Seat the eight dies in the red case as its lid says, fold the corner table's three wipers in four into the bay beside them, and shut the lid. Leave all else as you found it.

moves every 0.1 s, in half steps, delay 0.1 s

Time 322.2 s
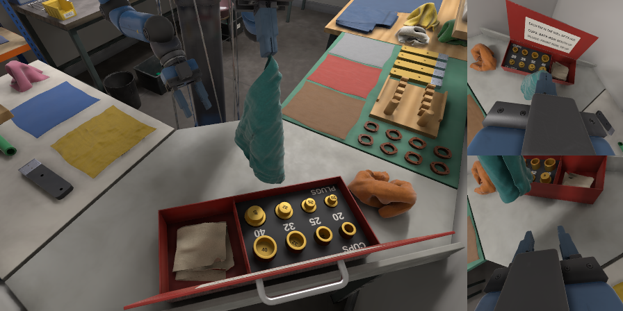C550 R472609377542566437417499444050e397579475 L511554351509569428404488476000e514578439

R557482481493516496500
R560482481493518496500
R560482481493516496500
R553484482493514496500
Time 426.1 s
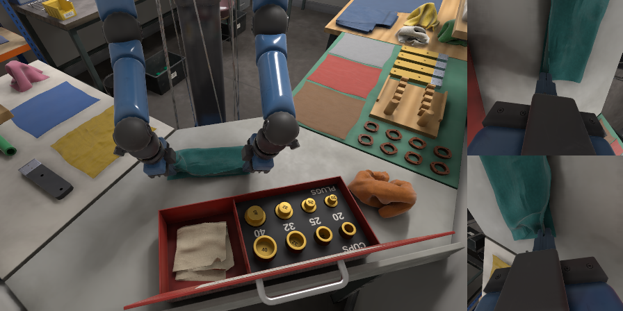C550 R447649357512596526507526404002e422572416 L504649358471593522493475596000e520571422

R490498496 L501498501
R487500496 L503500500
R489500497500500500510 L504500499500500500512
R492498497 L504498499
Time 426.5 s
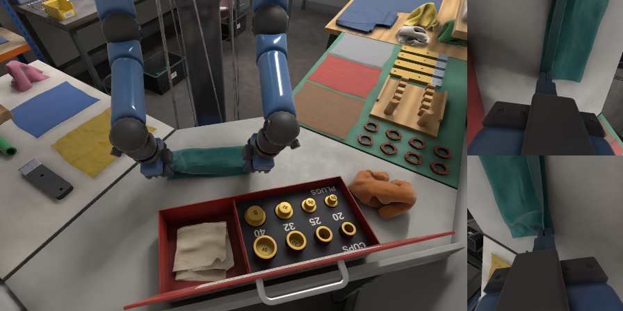C550 R445649356512596526507526404002e421571416 L504649358471593522493475596000e520571422

R496496499500500500520 L504496499500500500522
R494494500 L504494499
R490492498501500501511 L507492496500500500515
R487486496 L511486494
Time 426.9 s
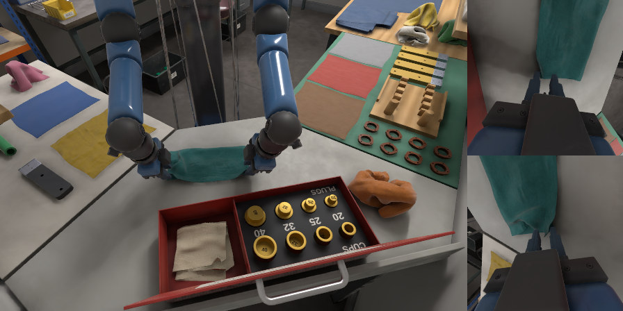C550 R444648356512596526507526404029e421572416 L505648358471593522493475596029e520571422

R486480494 L514480495
R484472496 L516472496
R489468497499500499470 L513468496500500500470
R496480501497504500500 L506480500500504500500
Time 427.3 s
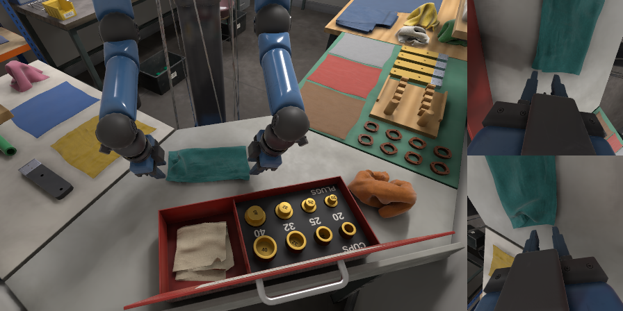C550 R441643354512596527507526404030e420572416 L508643357471593522493475597030e521571421

R503494503499510501500 L499492504499510501500
R507498504497518500500 L493498507497518503500
R511500506494524500500 L490500510497524503500
R513502510493530501500 L489500511496530504500
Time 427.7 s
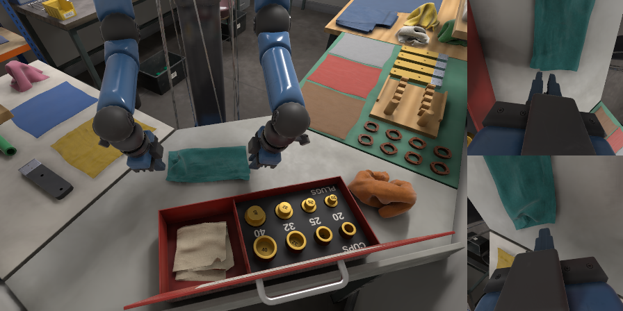C550 R442642355514596523497523403000e419573419 L508641358472593524503476597006e521571422

R515498510493532501500 L490498513496532504500
R515498510493532501500 L489498514494532503500
R514500509493532501500 L489500514494532503500
R514500509492532500500 L489500514496532504500
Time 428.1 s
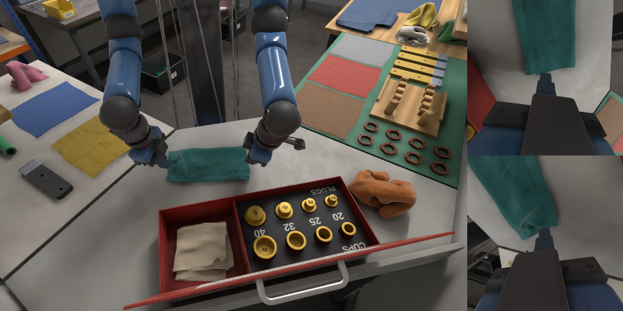C550 R445641357517598514474518405000e418576426 L505641360476593527527480594000e520572423

R513500510492534500500 L489500511496532504500
R513500510493534501500 L489500511494534503500
R514500509493532501500 L490498513493534504500
R514498509492532500500 L489498514494532506500
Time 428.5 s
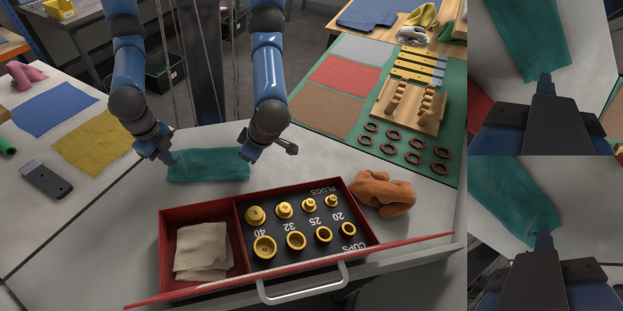C550 R448642359519598503450512414000e417579434 L503641363480594529551485585000e518572425

R513498510493532499500 L489500514496532504500
R513500510494532500500 L490500513496532504500
R511500509493534501500 L489500511496532504500
R511500509493534501500 L487498510494532503500
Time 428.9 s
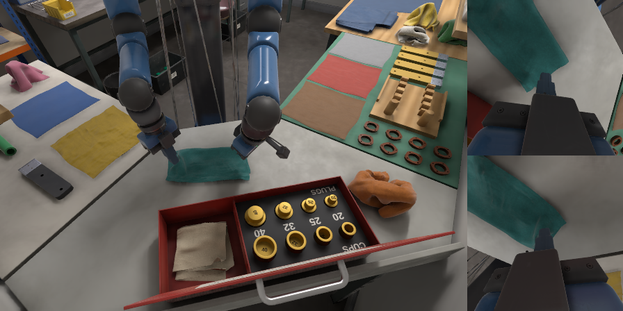C550 R451641361518598493430508429000e417580441 L501641366484594530571490570000e516573427

R511498509493532501500 L489498511494532503500
R511500511493532501500 L490500513496532504500
R513498510492532500500 L489500511496532504500
R511500511492532500500 L489498511496532504500
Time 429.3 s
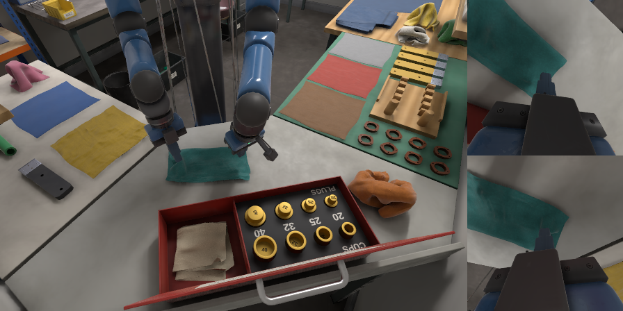C550 R453641363514598484414503449000e416581446 L498641368489595529586494551000e515574429

R511498509493532501500 L489498511494532503500
R510500510493530501500 L490500510494530503500
R510498507494528500500 L491500511496526504500
R506500506497520500500 L493500507497520503500
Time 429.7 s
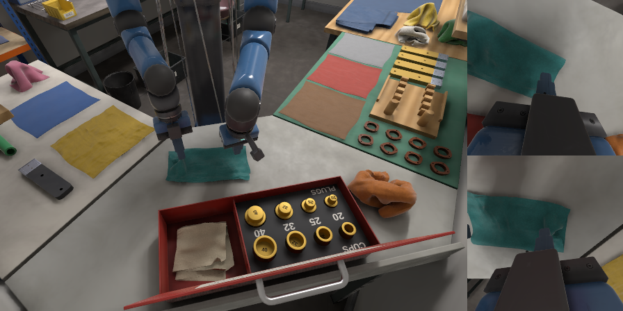C550 R455641365508597475405500470000e415582451 L496641371493596527596498529000e514576432

R504500504497514500500 L496500504499514501500
hold
hold
hold
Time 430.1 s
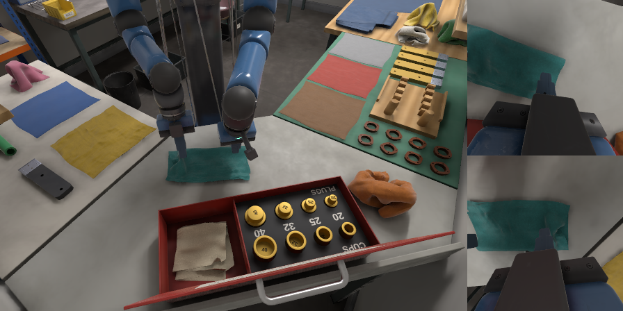C550 R456641366506596473402500479000e415582452 L495641371495596527598500521000e513576434

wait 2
R500506500500504500500 L500506500500504500500
R500514500500508500500 L500514500500508500500
R500522500500510500500 L499522501500510500500
R500524500500512500500 L500524500500512500500
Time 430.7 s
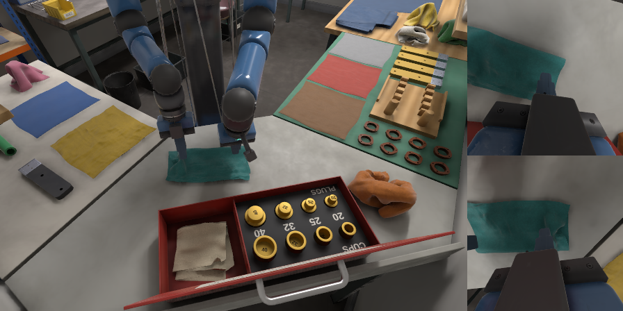C550 R456643366505596473402500482000e415582452 L495643371495596527598500518000e513576433

R500524500500512500500 L500524500500512500500
R499522501500512500500 L499522499499512501500
R500520500 L500520500499508501500
R501516501500504500500 L500516500500504500500
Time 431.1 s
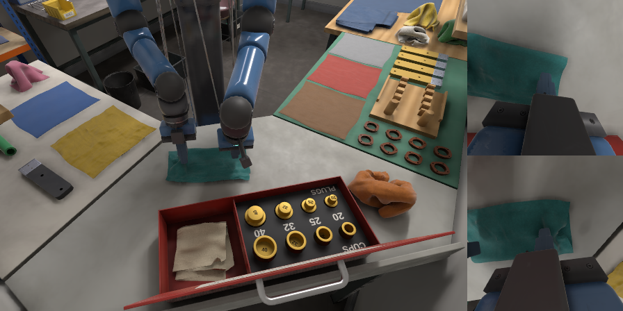C550 R456648366503596473400500491000e415582451 L495648371497596528600500509000e512575432

R501512501 L501514501
R500510500 L500510503
R501506499500492500500 L500506508499492499500
R503502497500484500500 L500502517500484500500
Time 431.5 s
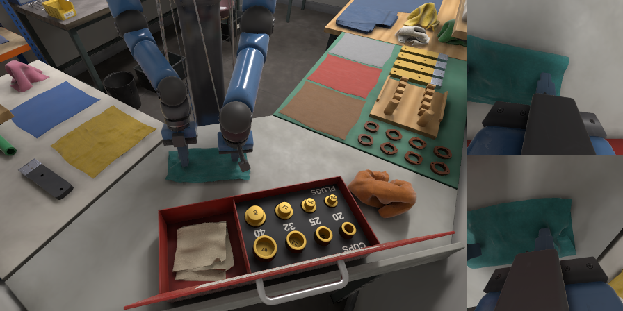C550 R456651366502596473400500493000e416582450 L495651372498596528600500507000e512575431

R504500496500480500500 L498500524500482500500
R506498497499480501500 L498498524500480500500
R507498499500480500500 L497500525500478500500
R507500499500478500500 L497500525500478500500
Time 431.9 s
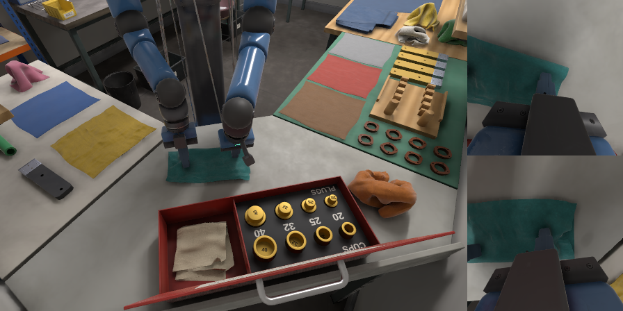C550 R457652365505596473402499479000e416582450 L495651376495596527598500520000e513577437

R507500496500476500500 L497500525500478500500
R509500497500476500500 L495500527500476500500
R509500497500476500500 L494500525500476500500
R510500499500476500500 L493500527500476500500
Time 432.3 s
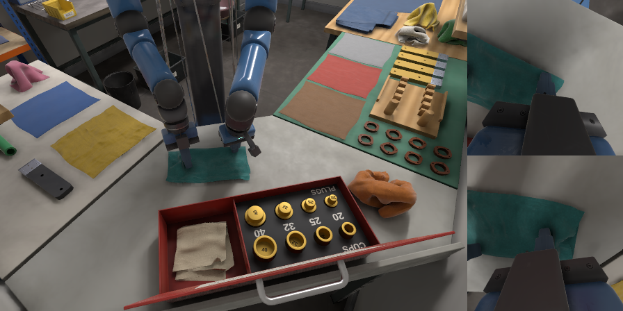C550 R459652364510596474407500462000e416582449 L494651382490596525593500537000e515579444

R511498497500474500500 L493500527500474500500
R513498499500474500500 L491500528500474500500
R513500499500474500500 L491500528500474500500
R513500499500472500500 L490500527501472501500
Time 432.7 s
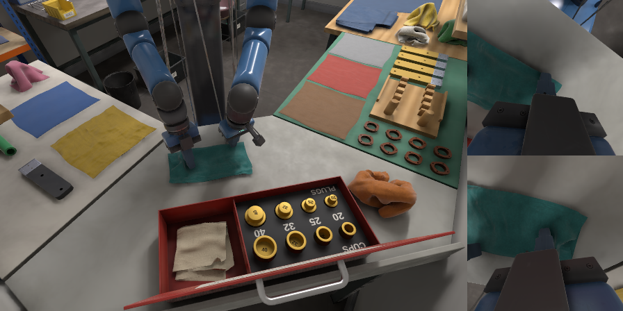C550 R461652364515596477417500445000e417581448 L492652388486596523584500555000e516581451

R514500500500472500500 L488500525501472501500
R516500502500472500500 L488500525500472500500
R516498502500472500500 L487500527500472500500
R516498502500474500500 L486500525500472500500
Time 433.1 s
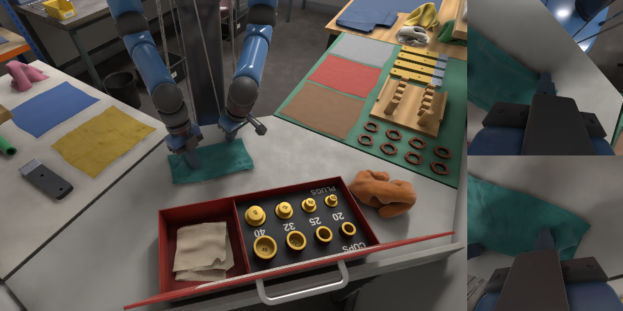C550 R465652364519596480430499428000e418581446 L490652393481596519570500571000e518582459

R517500503500474500500 L486500522500472500500
R517500503500472500500 L486500522500474500500
R518500504500472500500 L484500521499474501500
R518500504500472500500 L483500520499472501500
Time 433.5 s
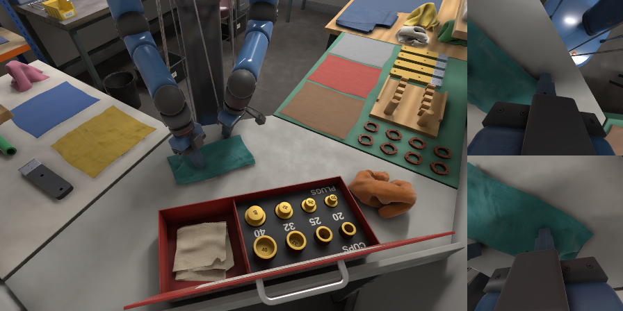C550 R468652364523596485447499415000e419581443 L487652399477596515554500584000e520582466

R518498504500472500500 L483500520500472500500
R518498507500472500500 L484498518500474500500
R517500509500474500500 L484500515500474500500
R518500507501474499500 L484500515500474500500
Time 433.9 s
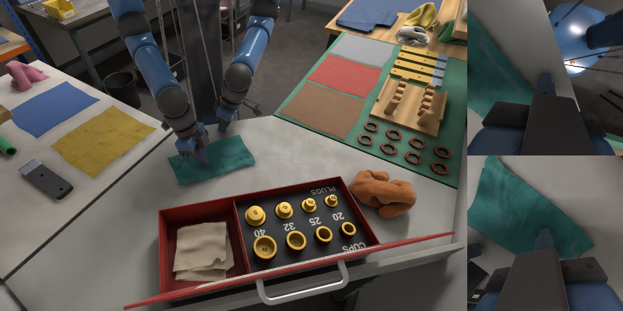C550 R472652366525596490467499406000e421580441 L483652403475596509535500594000e522582473

R518500507501474499500 L483500514501474501500
R517500509500476500500 L484500513501474501500
R515500510500476500500 L484500510500476500500
R518498510500476500500 L483500511500476500500
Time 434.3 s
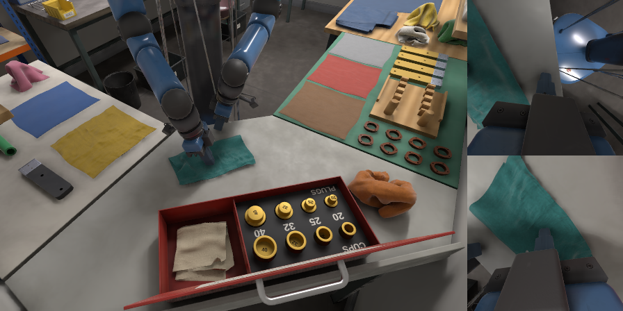C550 R476652367527596496486500401000e422579438 L480652406473596504515500599000e524581477

R518498510500476500500 L484500510500476500500
R515500510500478500500 L486498508499478501500
R513500510500480500500 L487498507499480501500
R514500511500480500500 L487500507500480500500
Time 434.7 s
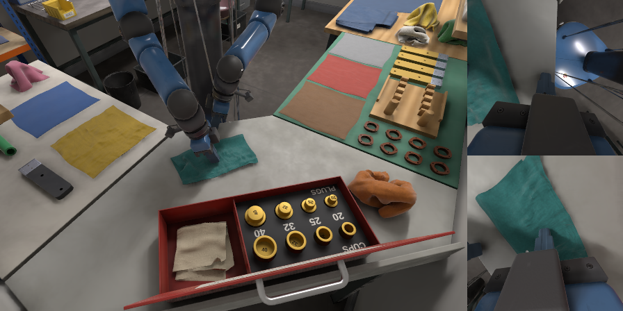C550 R480652369527596501504500400000e424579436 L476652408473596499497500600000e526581480

R514500511500480500500 L487500507500480500500
R511500509500482500500 L489500503500482500500
R507500504500490500500 L493500501
hold
